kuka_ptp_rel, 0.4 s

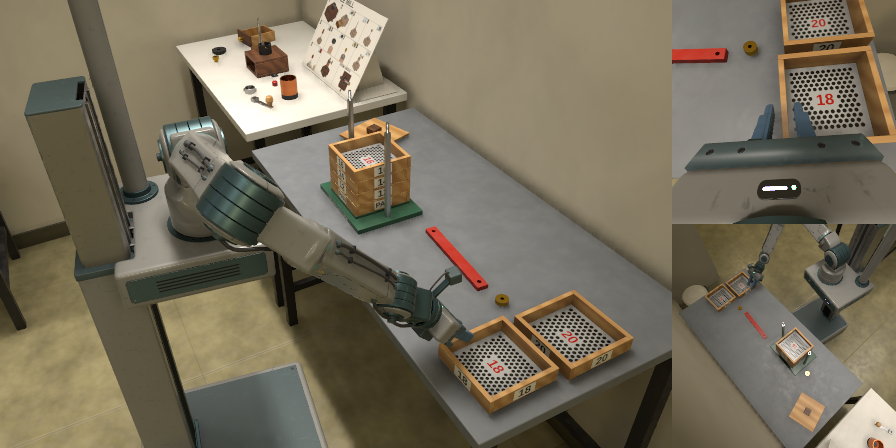R joints 87 71 44 111 -34 -3 131, 492 -319 59, 67 12 -73, 18 -98 0, 28. Torso joints 594. Base. Camera 57 -1076 950, 20 78 -59, 96 -28 -5

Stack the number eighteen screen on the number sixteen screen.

PTP_REL {A1 -0.39, A2 1.15, A3 -0.62, A4 -0.62, A5 -0.09, A6 -0.54, A7 -0.58}
